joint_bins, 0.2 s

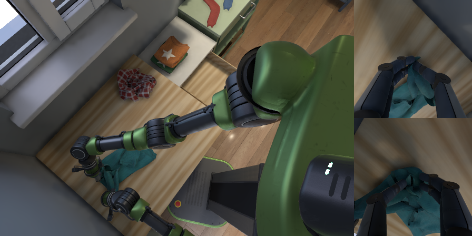R joints -17 32 44 41 -82 71, 592 15 806, 6 3 -100, 44 -90 0, 26, tips 0 -22 145, 12 21 147, -12 21 146. L joints -22 -9 98 -30 -51 -143, 476 129 817, 11 9 -99, 99 9 12, 0, tips 0 7 145, 12 -4 146, -12 -5 147. Torso joints 708. Base. Camera 235 4 1918, 3 -28 -96, -98 -20 3

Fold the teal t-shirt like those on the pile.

128 129 124 128 130 127 52 128 128 128 128 128 128 128 128 128 128 128 128 128 128 128 0 128 128 128 128 128 128 128 128 128 128 128 128 128
